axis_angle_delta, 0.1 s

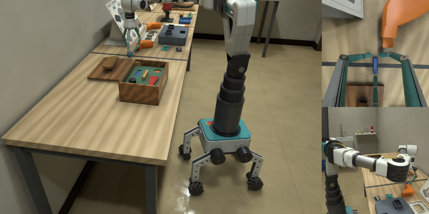R 581 -312 21, 0 1 -100, -72 69 1, 68, tips 0 -20 199, 17 10 199, -70 40 199. Base. Camera 580 1267 633, -10 -83 -55, -99 11 2

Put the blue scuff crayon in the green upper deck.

position: 0.0 0.0 -0.4; thumb: 0.0 0.0 0.0; index: 0.0 0.0 0.0; middle: 0.0 0.0 0.0
base: 0.0 0.0 0.0
